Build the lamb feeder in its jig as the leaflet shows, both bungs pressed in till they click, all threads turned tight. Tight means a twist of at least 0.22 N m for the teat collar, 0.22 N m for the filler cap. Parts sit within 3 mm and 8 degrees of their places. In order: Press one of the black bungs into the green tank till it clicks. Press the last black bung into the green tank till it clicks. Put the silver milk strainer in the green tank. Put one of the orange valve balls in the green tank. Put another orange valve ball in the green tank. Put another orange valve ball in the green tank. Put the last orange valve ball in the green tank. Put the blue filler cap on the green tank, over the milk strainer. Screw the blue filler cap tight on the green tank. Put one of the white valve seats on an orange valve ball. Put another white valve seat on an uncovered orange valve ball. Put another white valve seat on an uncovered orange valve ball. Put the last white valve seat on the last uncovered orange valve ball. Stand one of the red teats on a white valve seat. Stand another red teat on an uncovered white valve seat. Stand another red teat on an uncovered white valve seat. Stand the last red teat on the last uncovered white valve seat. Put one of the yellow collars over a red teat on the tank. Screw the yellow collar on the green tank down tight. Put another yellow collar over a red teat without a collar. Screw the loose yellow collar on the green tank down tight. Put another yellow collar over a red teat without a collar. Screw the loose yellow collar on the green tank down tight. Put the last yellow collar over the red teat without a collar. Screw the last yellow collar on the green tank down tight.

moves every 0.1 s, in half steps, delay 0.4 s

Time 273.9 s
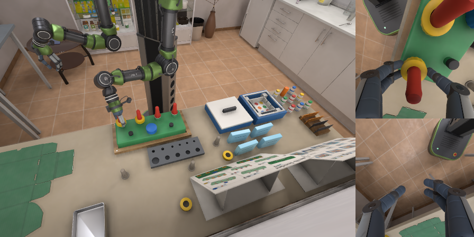C551 R324650465500600500599500485037t500472646i512527647m488526647e402631512 L433677388500600501539501408044t500531645i512470646m488469646e495631454

L500498502496596503500t500495499i500503499m500503499
L500498502498556502500t500501500i500499500m500499500
L500498502498524502500t500502500i500498500m500497500
L500498502500502502500t500503500i500497500m500497500
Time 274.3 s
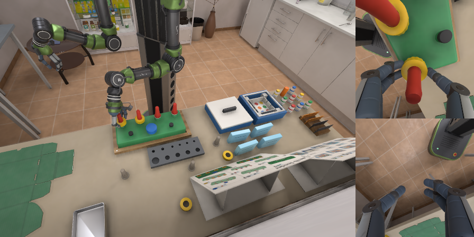C551 R324650465500600500599500485037t500472646i512527647m488526647e402631512 L433677388501600501465501407044t500531645i512470646m488470646e502630461

L502498502500458502500
L502500502500414500500t500501500
L502500502500380500500
L502498500498366500500
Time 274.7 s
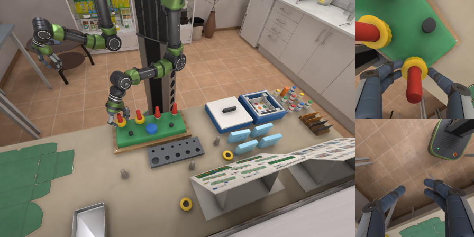C551 R324650465500600500599500485037t500472646i512527647m488526647e402631512 L432677388500600500443500418049t500534645i512468646m488468646e504630463

L502498500498362500500
L502496498498360498500
L502498500500360498500i500499500m500499500
L502498500500366498500t500496500i500504500m500504500
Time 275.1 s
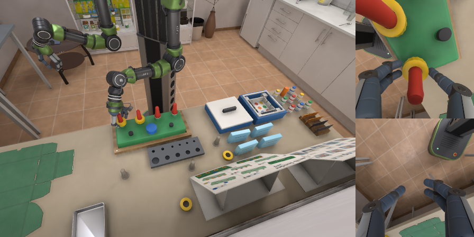C551 R324650465500600500599500485037t500472646i512527647m488526647e402631512 L433677388500600501495501400052t500535645i512467646m488466646e501630459

L500498502500406498500
Lt500495500i500505500
Lt500499500i500501500m500501500
L502498502502504500500t500493499i500505499m500505499
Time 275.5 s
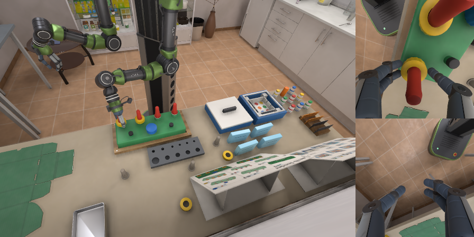C551 R324650465500600500599500485037t500472646i512527647m488526647e402631512 L433677388499600500567500426051t500535645i512467646m488467646e491630452

L502498502502544500500t500486497i500510498m500510498
L502498500500586500500t500483495i500513497m500513497
L500500502500618500500
L500498502500630500500t500483495i500514497m500514497
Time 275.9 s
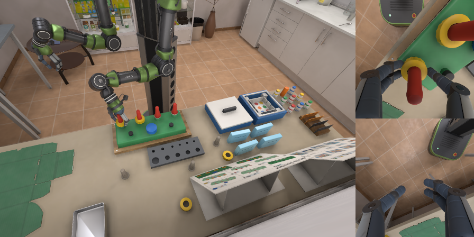C551 R324650465500600500599500485037t500472646i512527647m488526647e402631512 L433677388500600499581499442046t500532645i512469646m488468646e488630449

L500498502498634502500
L500498502498636502500
L500498502498638502500
L500498502498630502500
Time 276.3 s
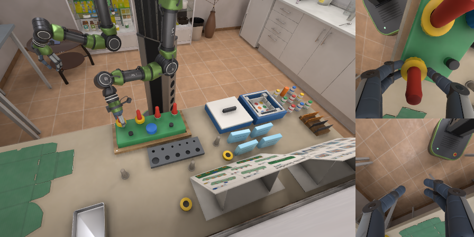C551 R324650465500600500599500485037t500472646i512527647m488526647e402631512 L433677388501600501539500408043t500530645i512470646m488470646e495631454

L500496502496594503500
hold
L500496502
hold
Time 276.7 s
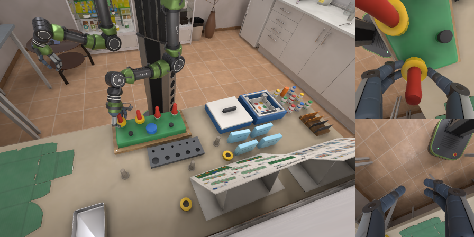C551 R324650465500600500599500485037t500472646i512527647m488526647e402631512 L433677388501600501464501407043t500531645i512471646m488470646e502630461

hold
hold
hold
hold
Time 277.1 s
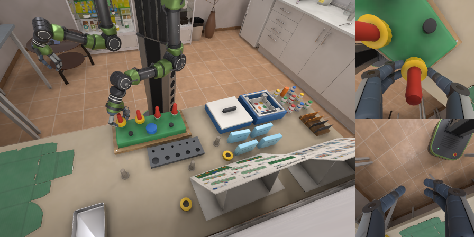C551 R324650465500600500599500485037t500472646i512527647m488526647e402631512 L433677388500600500444500417043t500531645i512471646m488470646e504630463

hold
L501496504
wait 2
L501496504500504500500t500491498i500506499m500506499
Lt500499500i500501500m500500501
L500496502500504500500t500501500i500499500m500498500
L500496502500496502500t500502500i500497500m500497500
L502498502500458500500t500502500i500497500
L503498504500414500500m500498500
L502500502500380500500t500501500
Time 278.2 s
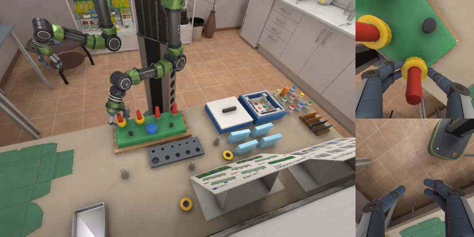C551 R324650465500600500599500485037t500472646i512527647m488526647e402631512 L433677388500600500443500418046t500532645i512470647m488469647e504630463

L502498500498366500500
L502498500498362498500
L502498500498360498500
L502498500498360498500i500498500m500499500
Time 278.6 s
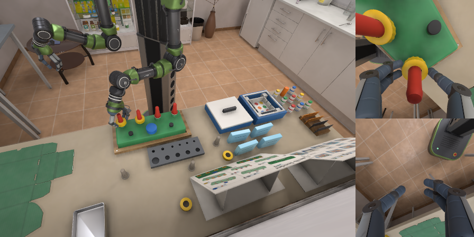C551 R324650465500600500599500485037t500472646i512527647m488526647e402631512 L433677388500600501467501405051t500535645i512467647m488467646e502630461

L502498502500368498500t500496500i500504500m500504500
L502498502500406498500t500495500i500505500m500505500
hold
Lt500498500i500502500m500502500
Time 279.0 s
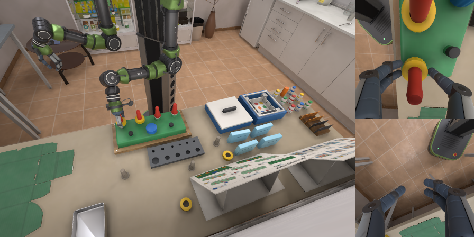C551 R324650465500600500599500485037t500472646i512527647m488526647e402631512 L433677388499600500543501410052t500535645i512467647m488466646e494631454

L502498502502504500500t500492498i500506498m500507498
L502498500502544500500t500485496i500511497m500512497
L500500500500586500500t500483495i500513497m500514497
L500500502500618500500t500483496i500514497m500514497
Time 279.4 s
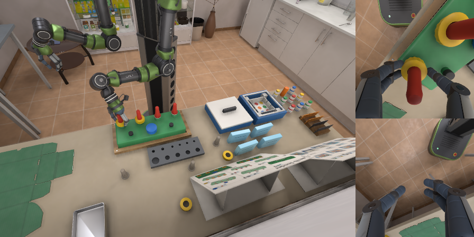C551 R324650465500600500599500485037t500472646i512527647m488526647e402631512 L433677388500600499581499442047t500532645i512469647m488468647e488630449

L500498502500630500500
L500498502498634500500i500513497
L500498502498636502500
L500498502498636502500
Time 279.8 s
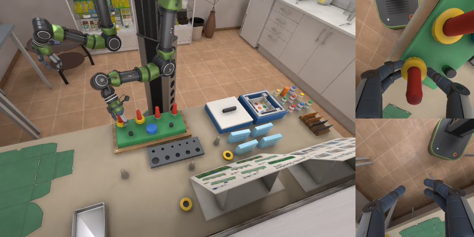C551 R324650465500600500599500485037t500472646i512527647m488526647e402631512 L433677388500600500563500422044t500531645i512471646m488469646e493631453

L498498502498630502500t500487497i500509498m500510498
L498498502498596502500t500495499i500503499m500503499
L498498502499556504500t500501500i500499500m500499500
Lt500502500i500498500m500498500
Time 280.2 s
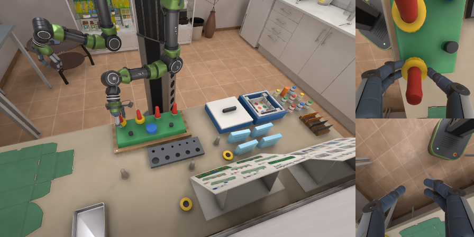C551 R324650465500600500599500485037t500472646i512527647m488526647e402631512 L433677388501600501492501400044t500531645i512471646m488470646e501630460

L500498502500500502500t500503500i500497500m500497500
L502498502500458500500m500497500
L502500502500414500500i500498500m500498500
L502500502500380500500
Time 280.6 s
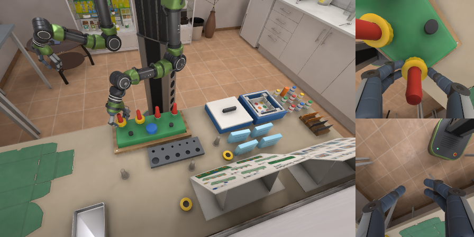C551 R325650465500600500599500485037t500472646i512527647m488526647e402631512 L433677388500600500444500417047t500533645i512470646m488469646e504630463

L502498500498366500500
L502498500498360498500
L502496500498360498500
L500498500500360498500i500498500
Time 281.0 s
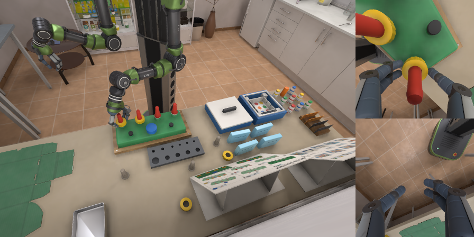C551 R324650465500600500599500485037t500472646i512527647m488526647e402631512 L433677388500600501467501405052t500535645i512467646m488466646e502630461

L500498502500368498500t500496500i500504500m500504500
L502498502500406498500
Lt500496500m500504500
Lt500498500i500501500m500502500
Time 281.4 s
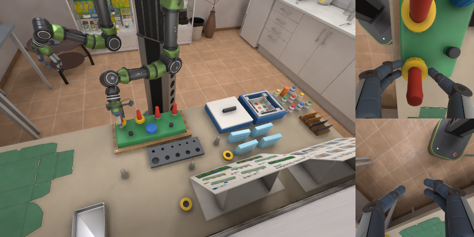C551 R324650465500600500599500485037t500472646i512527647m488526647e402631512 L433677388500600500543500410052t500535645i512467646m488466646e494631454

L502498502502504500500t500492499i500506499m500507499
L502498500502544500500t500486497i500512498m500512498
L500500500500586500500t500484496i500514497m500514497
L500500500500618500500t500483496i500515497m500515497
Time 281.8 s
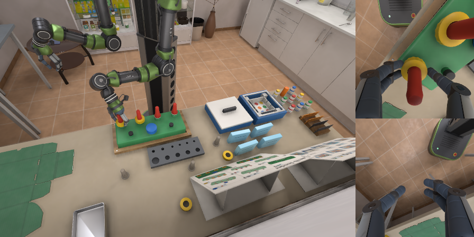C551 R324650465500600500599500485037t500472646i512527647m488526647e402631512 L433677388500600499581499442047t500533645i512469647m488468646e488630449

L500498502498630502500
L500498502498634502500i500513497
L500498502498636502500
L498500502498636500500
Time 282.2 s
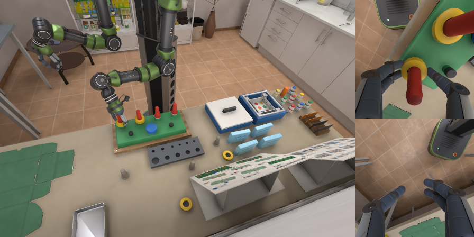C551 R324650465500600500599500485037t500472646i512527647m488526647e402631512 L433677388500600500563500422044t500531645i512470646m488469646e493631453

L498498502498628502500t500484496i500511497m500512497
L498498502498592502500
L498498502499552504500t500485496
hold
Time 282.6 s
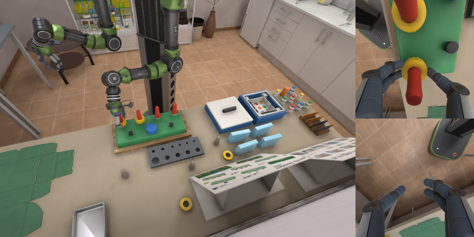C551 R325650465500600500599500485037t500472646i512527647m488526647e402631512 L433677388501600501492501400044t500531645i512471647m488470646e502630460

hold
hold
hold
L499498504500502500500t500492499i500506499m500506499
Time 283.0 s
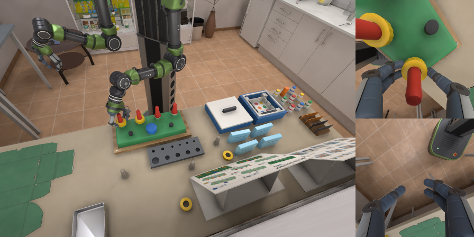C551 R325650465500600500599500485037t500472646i512527647m488526647e402631512 L433677388500600500445500416044t500531645i512471646m488470646e504630463

Lt500501500i500501500m500501500
L501498504500504500500t500502500i500499500m500499500
L501498504500494500500t500503500i500497500m500497500
L501500504502456500500t500502500i500497500m500497500
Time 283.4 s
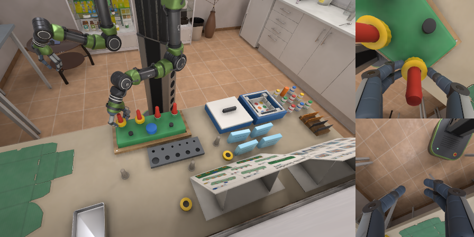C551 R325650465500600500599500485037t500472646i512527647m488526647e402631512 L433677387500600499444499417044t500531645i512471646m488469646e504630463

L502500502502414500500t500502500
L502500502500380500500
L502498500498366500500m500499500
L502498500498360500500
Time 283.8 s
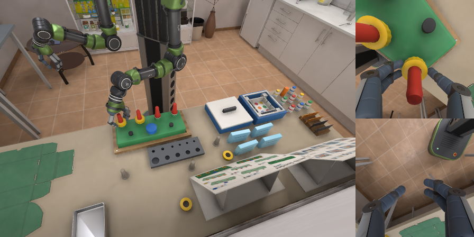C551 R324650465500600500599500485037t500472646i512527647m488526647e402631512 L433677388500600500448500415050t500535645i512468647m488467647e504630463

L500496498498360500500i500499500
L502498500500360498500i500498500
L502498502500368498500t500496500i500504500m500504500
L502498502500406498500t500495500i500505500m500505500
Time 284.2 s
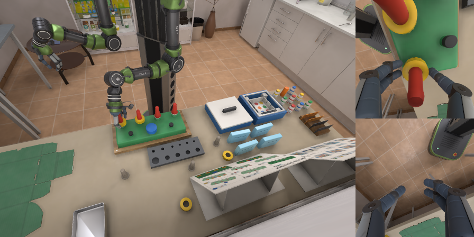C551 R324650465500600500599500485037t500472646i512527647m488526647e402631512 L433678388500600500515501401053t500536645i512467647m488466647e499631457

Lt500495500i500505500m500505500
Lt500499500i500501500m500501500
L502498502502504500500t500494499i500505499m500505499
L502498502502544500500t500487497i500510498m500511498
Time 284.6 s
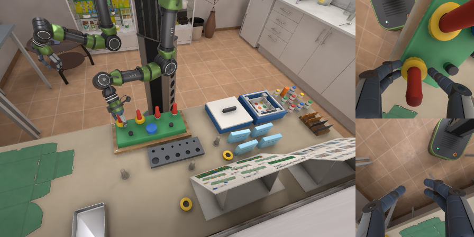C551 R324650465500600500599500485037t500472646i512527647m488526647e402631512 L433678388499600499577500437048t500533645i512469647m488468647e489630450

L500500500502586500500t500483495i500514496m500514496
L500500502500618500500m500513497
L500498502500630500500t500483496i500514497m500514497
L500498502498634500500t500483496
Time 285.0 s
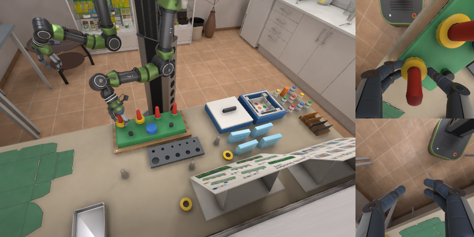C551 R324650465500600500599500485037t500472646i512527647m488526647e402631512 L433677388500600500578500438045t500532645i512470647m488469647e489630450

L500498502498636502500
L500498502498638502500
L500498502498630502500t500487497i500510498m500510498
L500498502496596503500t500495499i500503499m500503499
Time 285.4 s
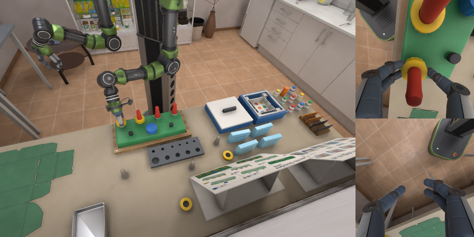C551 R325650465500600500599500485037t500472646i512527647m488526647e402631512 L433678388501600501521501402044t500531645i512471646m488470646e497631456

L500498502498556502500t500501500i500499500m500499500
Lt500502500i500498500m500498500
L500498502500500502500t500503500i500497500m500497500
L500498502500458502500i500497500m500497500
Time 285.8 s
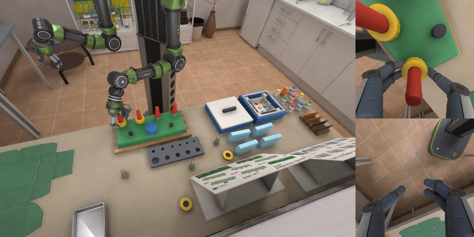C551 R324650465500600500599500485037t500472646i512527647m488526647e402631512 L433678388501600500451501413044t500532645i512471647m488470646e503630462

L502500502500414500500
L502500502500380500500t500499500i500497500m500498500
L502498500498366500500t500499500
L502498500498360500500
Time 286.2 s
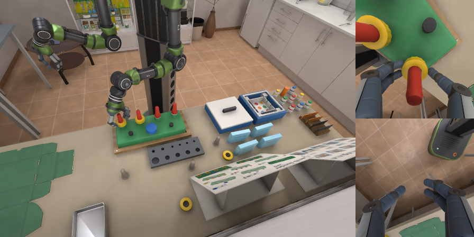C551 R324650465500600500599500485037t500472646i512527647m488526647e402631512 L433678388500600500448500415050t500535645i512468647m488467646e504630463

L500496500498360500500
L500498500498360498500
L500498500500368498500t500496500i500504500m500504500
L502498500500406498500i500505500m500505500
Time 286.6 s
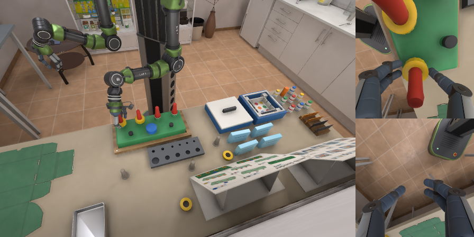C551 R324650465500600500599500485037t500472646i512527647m488526647e402631512 L433678388500600501515501401052t500535645i512466647m488466646e499631457

Lt500496500i500505500
L502498502i500502500m500502500
L502498502502504500500t500492499i500506499m500507499
L502498502502544500500t500485496i500511497m500512497
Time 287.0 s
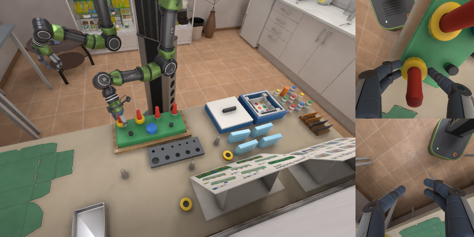C551 R324650465500600500599500485037t500472646i512527647m488526647e402631512 L433678388500600499577500437048t500533645i512468647m488468646e489630450

L500500502502586500500t500484496i500513497m500514497
L500500502500618500500t500483495i500514497m500515497
L500498502500632500500
L500498502498636500500m500514497
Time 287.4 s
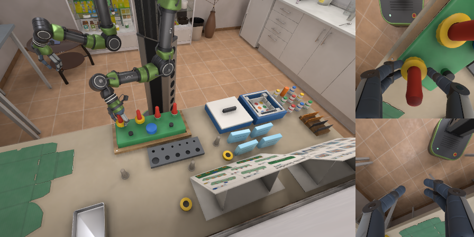C551 R324650465500600500599500485037t500472646i512527647m488526647e402631512 L433678388500600500578500438044t500531645i512470647m488469646e488630450

L500498502498636502500t500484496i500512497m500513497
L501498504498636502500m500512497
L500498502498630502500t500484496i500511497
L500498502496594503500
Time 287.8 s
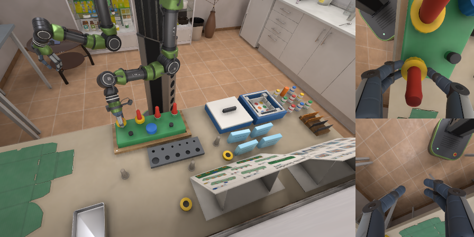C551 R324650465500600500599500485037t500472646i512527647m488526647e402631512 L433678388501600501521501402043t500531645i512471646m488470646e497631456

Lm500511498
L500498502498520502500
hold
hold
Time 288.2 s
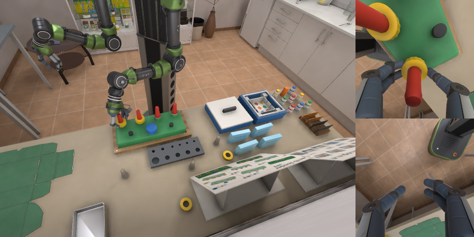C551 R324650465500600500599500485037t500472646i512527647m488526647e402631512 L433678388501600500452501413043t500531645i512471646m488470646e503630462

hold
L501498504500502502500t500492498i500506499m500506499
L501498504500504500500t500501500i500501500m500501500
Lt500502500i500499500m500499500
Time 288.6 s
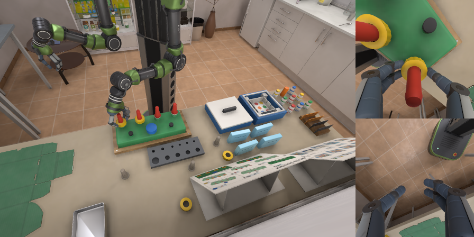C551 R324650465500600500599500485037t500472646i512527647m488526647e402631512 L432678388500600500444500417044t500531645i512471646m488470646e504630463

L500498502500496500500t500502500i500497500m500497500
L502498502500458500500t500502500i500496500m500496500
L502500502500414500500
L502498502500380500500
L502498500498366500500
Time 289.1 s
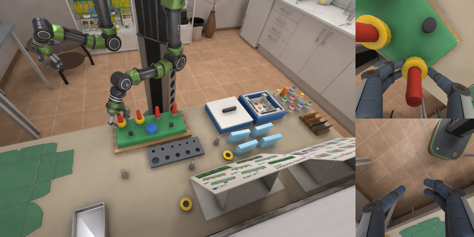C551 R324650465500600500599500485037t500472646i512527647m488526647e402631512 L433678388500600500443500418047t500534645i512470647m488469647e504630463

L502498500498362500500
L502498500498360498500
L500498500498360498500i500499500
L500498500500368498500t500496500i500504500m500504500
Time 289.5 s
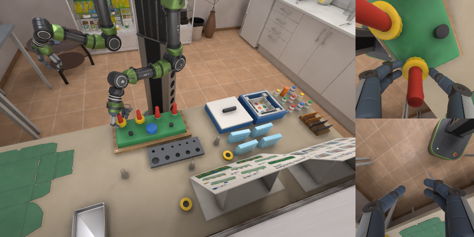C551 R324650465500600500599500485037t500472646i512527647m488526647e402631512 L433678388500600501486501401052t500536645i512466646m488466647e501630459

L500498500500406498500i500505500m500505500
Lt500495500m500505500
L502498502t500498500i500501500m500502500
L504498501500504500500t500492499i500506499m500506499
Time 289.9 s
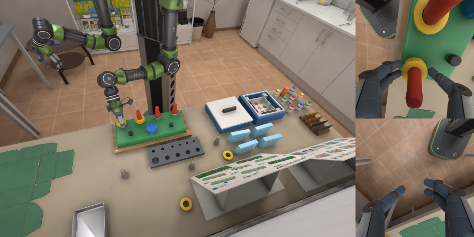C551 R324650465500600500599500485037t500472646i512527647m488526647e402631512 L433678388499600500560500420052t500535645i512466646m488466647e491630452

L502498502500544500500t500485496i500511497m500512497
L502500502500586500500t500483496i500513497m500514497
L500498502500618500500t500483495i500515496m500516496
L500498502500630500500i500514497m500515497
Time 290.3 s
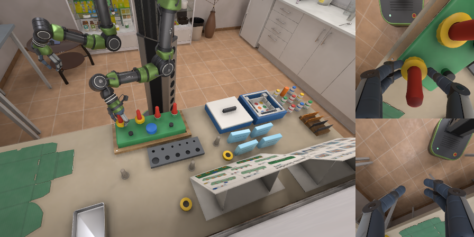C551 R324650465500600500599500485037t500472646i512527647m488526647e402631512 L433678388500600500582499442047t500532645i512469647m488468647e488630449

L500498502500636500500m500514497
L500498502498636500500i500513497m500513497
L500498502498638502500
L500498502498630502500t500488497i500509498m500509498
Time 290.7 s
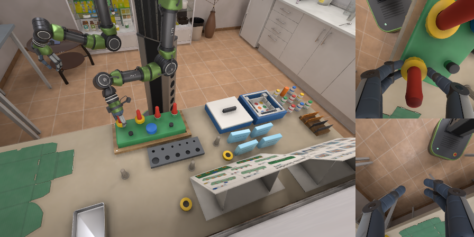C551 R324650465500600500599500485037t500472646i512527647m488526647e402631512 L433678388500600500548500412043t500531645i512471646m488470646e495631455

L500496502496596503500t500496499i500503499m500503499
L500496502496556503500t500501500i500499500m500499500
Lt500501500i500498500m500498500
L500498502500500502500t500502500i500497500m500496500
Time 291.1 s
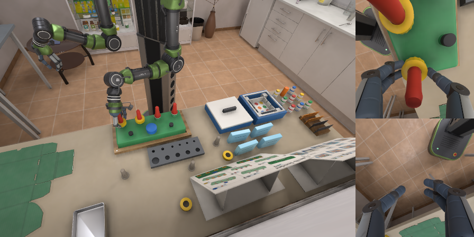C551 R324650465500600500599500485037t500472646i512527647m488526647e402631512 L433678388501600501473501404043t500531645i512471646m488470646e502630461

L502498502500458502500t500502500i500497500
L502500502500414502500
L502498502500382500500t500501500
L502498500500366500500
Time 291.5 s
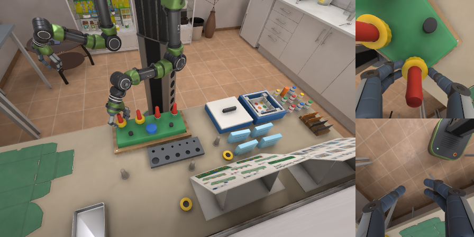C551 R324650465500600500599500485037t500472646i512527647m488526647e402631512 L432678388500600499443500418048t500534645i512469646m488469646e504630463

L502498500498362500500
L500498498498360498500
L500498500498360498500i500499500
L502498500500366498500t500496500i500504500m500504500
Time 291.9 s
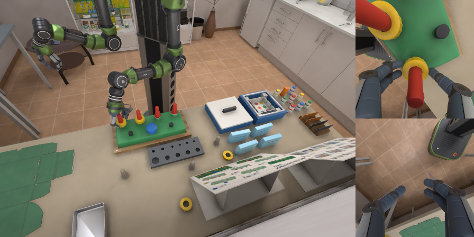C551 R324650465500600500599500485037t500472646i512527647m488526647e402631512 L433678388500600501485501401052t500536645i512467646m488466646e501630459

L502498502500406498500m500505500
Lt500495500i500504500
L502498502t500499500i500500501m500501500
L502498502502504500500t500494499i500504499m500505499
